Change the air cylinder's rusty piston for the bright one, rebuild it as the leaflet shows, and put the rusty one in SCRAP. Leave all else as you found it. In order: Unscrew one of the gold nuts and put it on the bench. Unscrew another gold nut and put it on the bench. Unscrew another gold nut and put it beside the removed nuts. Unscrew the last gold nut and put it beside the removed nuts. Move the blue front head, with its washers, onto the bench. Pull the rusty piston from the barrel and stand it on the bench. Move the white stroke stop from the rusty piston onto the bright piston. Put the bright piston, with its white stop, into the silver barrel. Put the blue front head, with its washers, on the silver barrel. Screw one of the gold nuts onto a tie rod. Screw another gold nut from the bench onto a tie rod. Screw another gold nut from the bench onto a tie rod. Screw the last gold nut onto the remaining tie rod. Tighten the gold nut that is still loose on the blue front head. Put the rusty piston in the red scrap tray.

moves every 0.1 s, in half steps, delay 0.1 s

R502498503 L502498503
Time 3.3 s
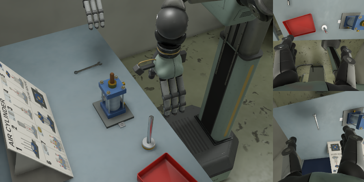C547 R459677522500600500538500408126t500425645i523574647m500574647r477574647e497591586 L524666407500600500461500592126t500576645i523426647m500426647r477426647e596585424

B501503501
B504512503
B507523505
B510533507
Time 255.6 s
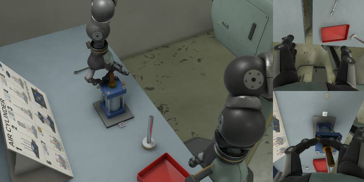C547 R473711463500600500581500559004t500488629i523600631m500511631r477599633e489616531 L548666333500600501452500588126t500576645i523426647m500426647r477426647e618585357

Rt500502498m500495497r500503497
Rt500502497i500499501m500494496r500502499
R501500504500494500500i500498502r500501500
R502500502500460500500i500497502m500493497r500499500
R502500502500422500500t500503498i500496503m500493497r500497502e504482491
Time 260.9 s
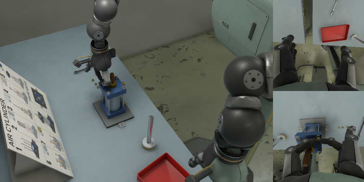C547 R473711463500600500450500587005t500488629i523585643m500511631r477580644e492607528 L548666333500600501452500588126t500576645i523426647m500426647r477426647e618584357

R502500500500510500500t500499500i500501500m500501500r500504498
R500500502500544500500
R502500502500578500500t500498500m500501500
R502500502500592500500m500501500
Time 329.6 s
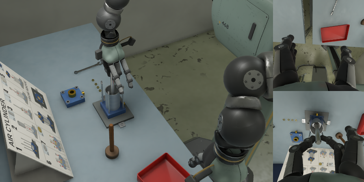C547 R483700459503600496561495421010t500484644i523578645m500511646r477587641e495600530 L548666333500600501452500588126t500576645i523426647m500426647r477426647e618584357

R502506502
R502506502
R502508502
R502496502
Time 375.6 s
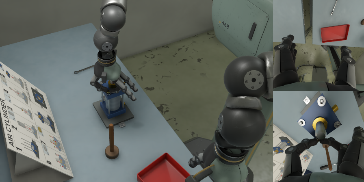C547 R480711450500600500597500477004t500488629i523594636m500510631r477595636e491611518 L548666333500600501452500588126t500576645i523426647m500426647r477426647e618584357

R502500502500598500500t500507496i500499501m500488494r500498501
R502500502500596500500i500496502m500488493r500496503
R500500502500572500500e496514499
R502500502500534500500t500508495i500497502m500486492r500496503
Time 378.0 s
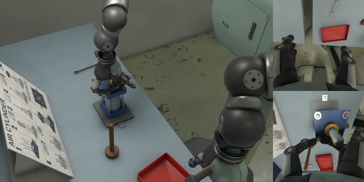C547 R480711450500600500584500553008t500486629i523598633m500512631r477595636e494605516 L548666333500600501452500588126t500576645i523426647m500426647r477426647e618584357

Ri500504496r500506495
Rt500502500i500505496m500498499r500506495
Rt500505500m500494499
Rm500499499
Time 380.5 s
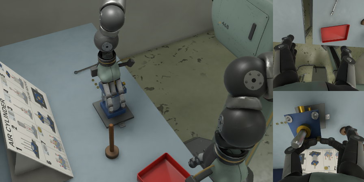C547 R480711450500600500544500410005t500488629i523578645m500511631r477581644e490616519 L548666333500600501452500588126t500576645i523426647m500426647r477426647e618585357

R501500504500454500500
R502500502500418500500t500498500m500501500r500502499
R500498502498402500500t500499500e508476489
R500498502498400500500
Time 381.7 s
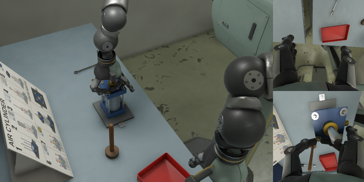C547 R480711450500600500590500543008t500486629i523582644m500512631r477585642e493606516 L548666333500600501452500588126t500576645i523426647m500426647r477426647e618584357

R502498502i500516489r500512492
Rt500502500i500513490m500498500r500510492
Rt500505500m500495500
Rm500495500r500504497
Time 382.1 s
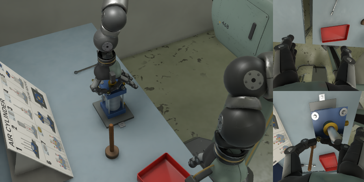C547 R480711450500600500590500543006t500487629i523600631m500511631r477600631e493606516 L548666333500600501452500588126t500576645i523426647m500426647r477426647e618584357

Rt500504500m500500499
Rt500502498i500499501m500495496r500500501
Rt500502497i500496504m500493496r500495504
R502500502500508500500i500494505r500496504
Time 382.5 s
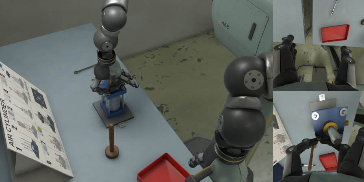C547 R480711450500600500590500543004t500489629i523602630m500511631r477603629e493606516 L548666333500600501452500588126t500576645i523426647m500426647r477426647e618584357

R502500502500544500500t500503498r500497503
R500500502500582500500t500504498i500496503m500493497r500499501
R500500502500600500500t500504497i500495504m500492496r500498501e491524504
R500500502500604500500t500505497i500494504r500497502
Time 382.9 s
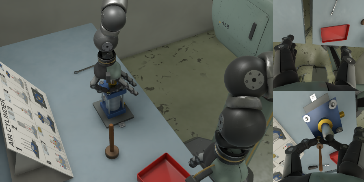C547 R480711450500600500600500502004t500488629i523596635m500510631r477597634e492609517 L548666333500600501452500588126t500576645i523426647m500426647r477426647e618584357

R500500502500602500500i500494504m500491495r500497502
R500500502500602500500t500506496m500490494r500494504e493520503
R500500502500604500500i500494503m500489494r500493504
R500500502500598500500t500507495i500494504r500493504
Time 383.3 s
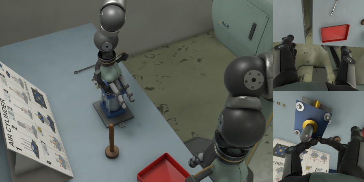C547 R480711450500600500572500431004t500488629i523590639m500510631r477591638e491613518 L548666333500600501452500588126t500576645i523426647m500426647r477426647e618584357

R499500504500560500500i500493504m500488493r500493504
Ri500494503r500493504
R500500502500502500500i500496502r500493504
Ri500496502
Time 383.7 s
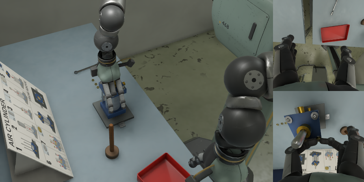C547 R480711450500600500542500409004t500488629i523581643m500510631r477583643e490616519 L548666333500600501452500588126t500576645i523426647m500426647r477426647e618584357

R502498502500500500500
hold
hold
hold
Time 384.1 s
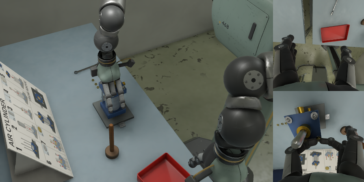C547 R480711450500600500542500409004t500488629i523579645m500510631r477579645e490616519 L548666333500600501452500588126t500576645i523426647m500426647r477426647e618584357

R501500504500496500500t500506496i500499500m500490495r500499500
R500500502500488500500t500503498m500496498e506484493
R500500502500450500500t500499500i500501500m500500501r500501500e510468490
R502500502498412500500i500501500m500501500r500501500
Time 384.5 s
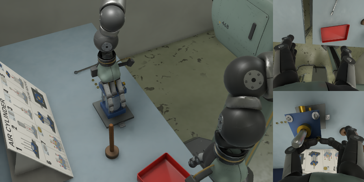C547 R480711450500600500550500413004t500488629i523578645m500510631r477578645e490615519 L548666333500600501452500588126t500576645i523426647m500426647r477426647e618585357

R501500504500394500500t500499500
R499500504500392502500t500499500m500502500
R502500502500392500500m500501500
R502498502500392500500
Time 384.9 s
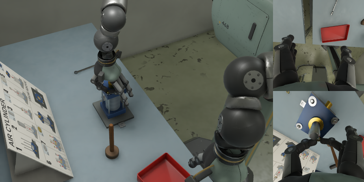C547 R480711450500600500597500475007t500487629i523579645m500512631r477580645e492609517 L548666333500600501452500588126t500576645i523426647m500426647r477426647e618584357

R502498502498390500500
R501498504498398500500i500509495r500508495
R501498504500436500500i500513493r500512493
Ri500516490r500514492
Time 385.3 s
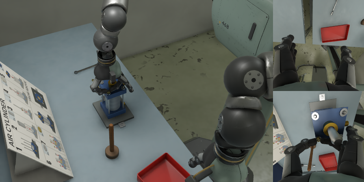C547 R480711450500600500587500549007t500487629i523583643m500512631r477583643e494606516 L548666333500600501452500588126t500576645i523426647m500426647r477426647e618584357

Ri500513490r500513491
Ri500509493r500510492
Rt500502500i500508493m500498500r500507494
Rt500505500i500507494m500495500r500507494
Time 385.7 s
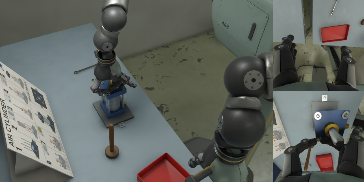C547 R480711450500600500585500552007t500487629i523597634m500512631r477596635e494605515 L548666333500600501452500588126t500576645i523426647m500426647r477426647e618584357

Rm500495500
R502500502t500501499m500498498
Rt500503497i500501499m500493495r500500499
Rt500506495i500497503m500489492r500496503
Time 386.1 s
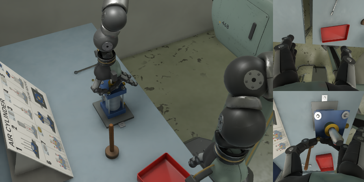C547 R480711450500600500585500552005t500488630i523601631m500511631r477601631e494605516 L548666333500600501452500588126t500576645i523426647m500426647r477426647e618584357

R502500502500508500500t500507495i500494505m500487492r500494505
R502500502500546500500i500493506r500494504e496508499
R502500502500588500500i500493505r500496503
R502500502500606500500i500495504r500497502
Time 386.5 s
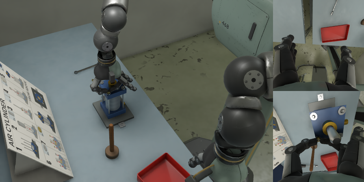C547 R480711450500600500595500530005t500488629i523594636m500511631r477591638e494606516 L548666333500600501452500588126t500576645i523426647m500426647r477426647e618584357

R502500502500610500500i500495503
R502500502500610500500i500495503e491526502
R502500502500610500500
R500500502500610500500i500496502r500501499e494522501
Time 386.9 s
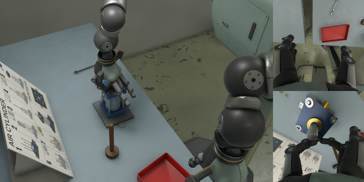C547 R480711450500600500586500450005t500488629i523587641m500511631r477587641e491611518 L548666333500600501452500588126t500576645i523426647m500426647r477426647e618584357

R500500502500602500500i500496502m500487493
R500500502500562500500
R500500502500522500500i500496502
hold
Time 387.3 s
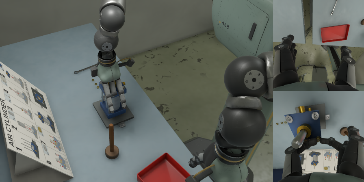C547 R480711450500600500543500410005t500488629i523584643m500511631r477584643e490615519 L548666333500600501452500588126t500576645i523426647m500426647r477426647e618584357

Ri500496502
Rt500506497i500498501m500490495r500504498
R500500502498496500500t500502499i500501500m500497499r500501499
R500500502498488500500t500499500i500502499m500501500r500499500
R500500502500450500500r500499501
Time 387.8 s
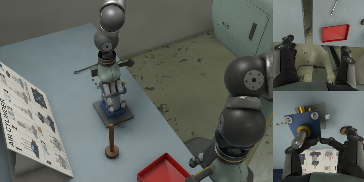C547 R480711450500600500543500410005t500488629i523581644m500511631r477585642e490615519 L548666333500600501452500588126t500576645i523426647m500426647r477426647e618584357

R502500502500412502500t500499500e506482489
R502498502500396502500
R504498503500390500500i500504498r500503499
R504498503500392500500e511474488
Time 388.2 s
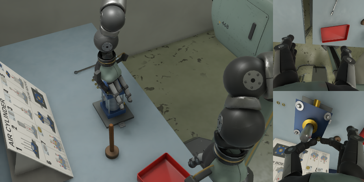C547 R480711450500600500585500447007t500487629i523582643m500512631r477585643e491612518 L548666333500600501452500588126t500576645i523426647m500426647r477426647e618584357

R501498504500392500500i500509495r500507495
R501498504500392500500
R502500502498400500500i500509494r500506496
R502498502498438500500i500507495r500511492
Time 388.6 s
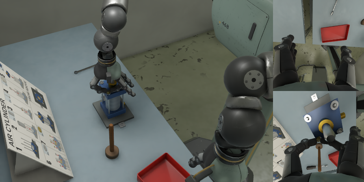C547 R480711450500600500596500526007t500487629i523590639m500512631r477588641e493607516 L548666333500600501452500588126t500576645i523426647m500426647r477426647e618584357

R502498502500478502500i500507495r500508494
Ri500506495
Rr500505495
Rt500502500i500505495m500498500r500507494
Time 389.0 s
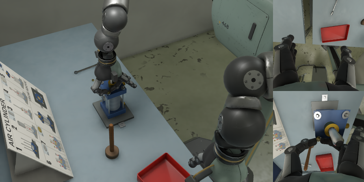C547 R480711450500600500585500552007t500487629i523597634m500512631r477596635e494605516 L548666333500600501452500588126t500576645i523426647m500426647r477426647e618584357

Rt500505500m500495500
Rm500495500
Rt500501499m500498498
Rt500502498i500503498m500494496r500497502
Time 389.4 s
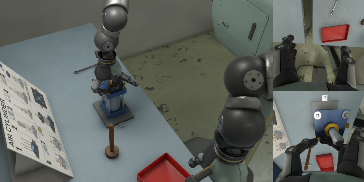C547 R480711450499600500586501552004t500489630i523598633m500511632r477603629e494605516 L548666333500600501452500588126t500576645i523426647m500426647r477426647e618584357

Rt500502497i500501499r500496504
R499500504500506500500t500504498m500494497r500494505
R499500504500538500500t500504498i500498502m500493497r500494505
R500500502500570500500t500505497i500494504m500492496r500494504e494514501
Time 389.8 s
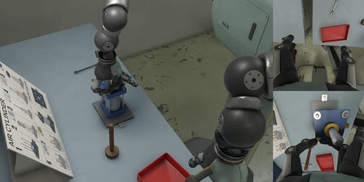C547 R480711450500600500586500550004t500488629i523599632m500510630r477599632e494605516 L548666333500600501452500588126t500576645i523426647m500426647r477426647e618584357

R502500502498584500500i500494505r500495504
R501500504498588500500t500506496i500494504m500491495r500494504
R501500504500588498500i500494504m500490494r500494504
R501500504500588498500t500507496i500496502m500489494r500496502e494518499
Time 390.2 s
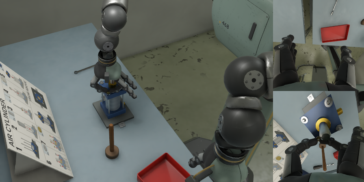C547 R480711450499600499600501493004t500488629i523593637m500510631r477592638e492609518 L548666333500600501452500588126t500576645i523426647m500426647r477426647e618584357

R502500502500586500500i500495503m500488494r500495503
R502500502500586500500t500508495i500494503m500488493r500495503
R501500504500588500500i500493504m500487493r500494503
R501500504500582500500i500494503r500495503
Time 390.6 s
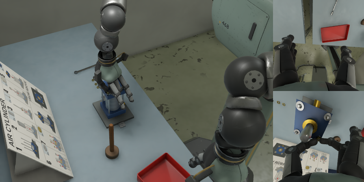C547 R480711450500600500574500433004t500488629i523587641m500510631r477586641e491613518 L548666333500600501452500588126t500576645i523426647m500426647r477426647e618584357

R501500504500552500500i500494503r500496502
Rr500496502e501500496
hold
hold
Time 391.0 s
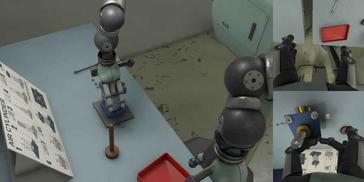C547 R480711450499600500542500409004t500489629i523580644m500510631r477580644e490615519 L548666333500600501452500588126t500576645i523426647m500426647r477426647e618584357

Rt500506496m500490494
R501500504498488500500t500502499m500496499
R501500504498450500500t500499500i500501500m500500501r500501500
R501500504500412500500m500501500
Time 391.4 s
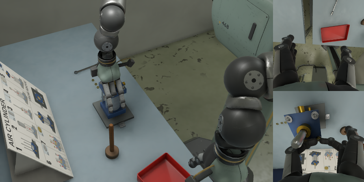C547 R480711450500600500545500411004t500488629i523579645m500510631r477579645e490615519 L548666333500600501452500588126t500576645i523426647m500426647r477426647e618584357

R501500504500392500500t500498500e509476486
R502500502500390500500i500499500m500501500
R500498502500390502500m500501500
R502498502498392502500
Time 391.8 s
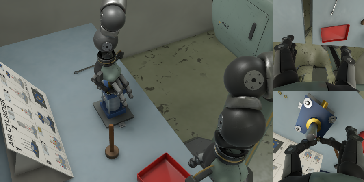C547 R480711450500600500594500465007t500487629i523579645m500512631r477580645e492610518 L548666333500600501452500588126t500576645i523426647m500426647r477426647e618584357

R502498502500392500500e511476488
R502500502500400500500i500507496r500506496
R502498502500438500500i500514492r500514491
R502498502500480500500i500514492r500516489
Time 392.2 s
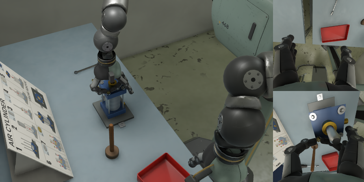C547 R480711450500600500590500544008t500487629i523580644m500512631r477581644e494606516 L548666333500600501452500588126t500576645i523426647m500426647r477426647e618584357

Ri500512492r500513491
Ri500509493r500509494
Rt500502500i500510493m500498500r500508494
Rt500505500m500494500
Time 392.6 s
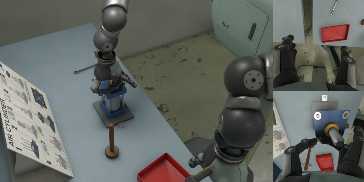C547 R480711450500600500585500552008t500487629i523596634m500512631r477598633e494605515 L548666333500600501452500588126t500576645i523426647m500426647r477426647e618584357

hold
Rt500500499m500498499
Rt500503497i500498502m500494495r500499501
Ri500494505r500497502
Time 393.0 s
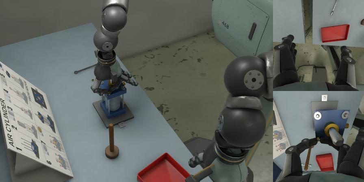C547 R480711450500600500586500552005t500488630i523603629m500511632r477602630e494605516 L548666333500600501452500588126t500576645i523426647m500426647r477426647e618584357

R500500502500506500500t500504497m500493496r500496503
R502500502500546500500i500495504r500496503
R502498502500588500500t500505498i500494505m500491496r500494505
R502500502500606500500t500505497i500494505r500494505e491522506
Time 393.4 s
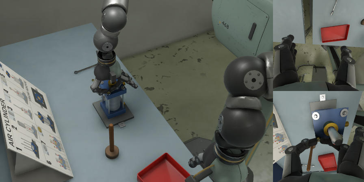C547 R480711450500600500592500538005t500488629i523597634m500511631r477598633e493606516 L548666333500600501452500588126t500576645i523426647m500426647r477426647e618584357

R499500504500610500500t500506497m500490495r500493505
R500500502500610500500t500506496i500499501
R500500502500610500500m500489494r500496503e491526502
R500500502500610500500t500507496i500499500r500495503
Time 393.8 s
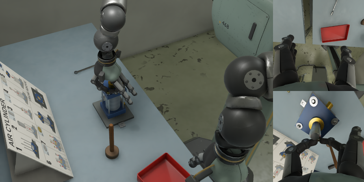C547 R480711450500600500591500459004t500488629i523592638m500510631r477591638e491611518 L548666333500600501452500588126t500576645i523426647m500426647r477426647e618584357

R500500502500602500500t500507495i500498501m500488493
R500500502500564500500
Rt500508495i500501500m500487493r500496502
hold
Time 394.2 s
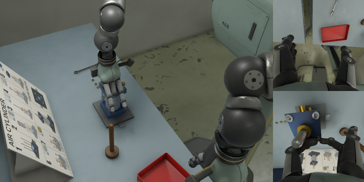C547 R480711450500600500544500410004t500489629i523587641m500510631r477586642e490616519 L548666333500600501452500588126t500576645i523426647m500426647r477426647e618584357

Rr500496502
Rt500506497i500501500m500490495
Rt500502499i500499501m500497499r500501500
R502500502498488500500t500499500m500501500r500502499
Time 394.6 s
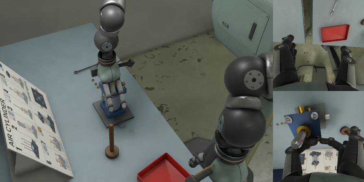C547 R480711450500600500543500410004t500489629i523589640m500510631r477582643e490616519 L548666333500600501452500588126t500576645i523426647m500426647r477426647e618584357

R502500502498450500500e505486495
R501500504500410500500t500499500m500502500
R502500502500394502500t500498500
R502500502500392502500t500499500
